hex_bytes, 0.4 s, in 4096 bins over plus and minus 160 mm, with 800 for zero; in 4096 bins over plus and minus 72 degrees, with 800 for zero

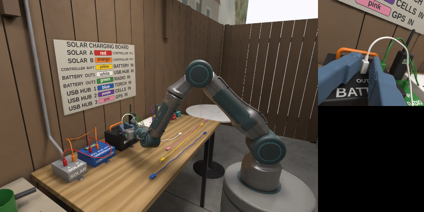R -194 393 981, -62 3 79, 79 -1 62, 18. Base. Camera 513, 0 27 96, 100 0 0

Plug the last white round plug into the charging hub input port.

A2F8775C079276E834C1E800800800
